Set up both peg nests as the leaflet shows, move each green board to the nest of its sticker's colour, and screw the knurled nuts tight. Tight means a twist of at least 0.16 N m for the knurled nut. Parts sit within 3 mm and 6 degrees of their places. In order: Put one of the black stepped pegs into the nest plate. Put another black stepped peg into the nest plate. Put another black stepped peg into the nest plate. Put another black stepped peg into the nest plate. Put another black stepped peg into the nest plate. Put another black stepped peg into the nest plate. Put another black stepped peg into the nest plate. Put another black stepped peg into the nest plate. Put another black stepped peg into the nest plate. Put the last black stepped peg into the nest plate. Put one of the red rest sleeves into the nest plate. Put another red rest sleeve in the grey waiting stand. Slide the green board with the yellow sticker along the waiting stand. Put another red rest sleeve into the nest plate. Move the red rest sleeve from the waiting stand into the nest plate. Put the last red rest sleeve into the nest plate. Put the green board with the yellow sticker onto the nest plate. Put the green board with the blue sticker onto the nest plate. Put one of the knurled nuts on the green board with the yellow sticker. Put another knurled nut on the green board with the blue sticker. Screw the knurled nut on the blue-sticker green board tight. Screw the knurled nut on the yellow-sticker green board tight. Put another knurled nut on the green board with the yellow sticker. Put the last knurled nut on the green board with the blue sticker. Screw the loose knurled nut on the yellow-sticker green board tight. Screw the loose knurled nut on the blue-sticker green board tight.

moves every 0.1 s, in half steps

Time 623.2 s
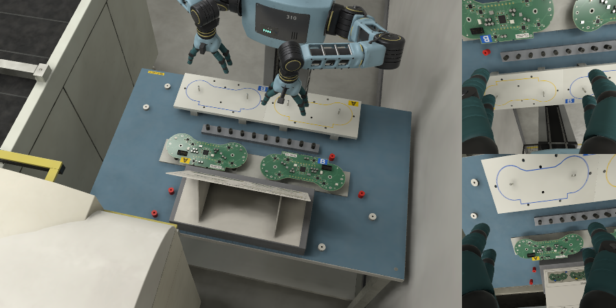C559 R472804523500600500594500467112t519434631i519566631m481566631r481434631e432754589 L534810483500600500406500533112t519566631i519434631m481434631r481566631e608768499

R501498502 L501500502
R501494502 L501494502
R501480502e501482497 L501480502e497482499
R501460502e502464499 L502460503e497464499
R502444503e502448499 L502444503e498448501
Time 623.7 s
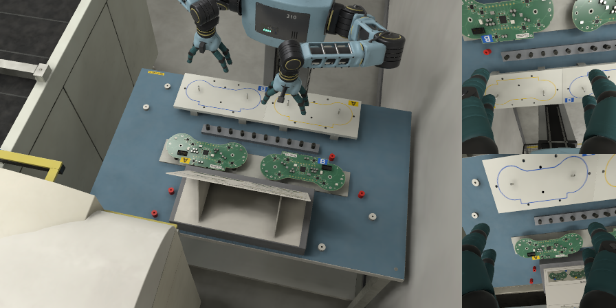C559 R472801523500600500594500467112t519434631i519566631m481566631r481434631e432752589 L534808483500600500406500533112t519566631i519434631m481434631r481566631e608766499

R502438503e502442499 L502438503e497444499
R502442503e501442497 L501442502e499444498
R501456502e498450497 L501456502e499452498
hold
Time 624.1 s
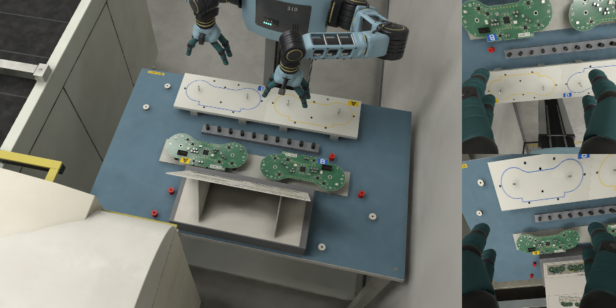C559 R472792523500600500594500467112t519434631i519566631m481566631r481434631e432743589 L534799483500600500406500533112t519566631i519434631m481434631r481566631e608757499

R501490502
hold
hold
hold
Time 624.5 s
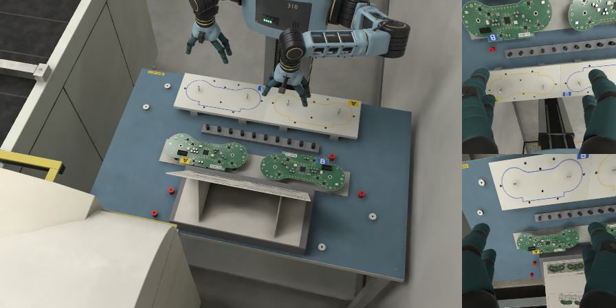C559 R472791523500600500594500467112t519434631i519566631m481566631r481434631e432741589 L534798483500600500406500533112t519566631i519434631m481434631r481566631e608755499

B492497507
B478491519
B466485530
B461483534
